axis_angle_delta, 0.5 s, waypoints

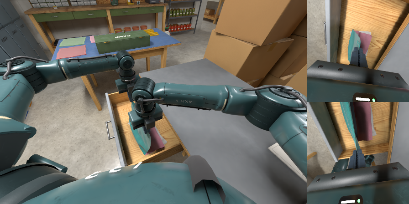R 337 130 859, 1 1 -100, 69 -72 0, 2. L 482 267 860, 0 0 -100, 69 -72 0, 2. Base. Head 18 46. Camera 106 25 1282, 66 22 -72, 31 -95 0

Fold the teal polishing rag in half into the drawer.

right position: 1.7 -1.9 -1.3; rotation: 0.17 -0.61 -0.77 0.4; gripper: 0.0
left position: 1.7 -1.8 -1.4; rotation: -0.02 0.75 0.66 0.4; gripper: 0.0
base: 0.0 0.0 0.0
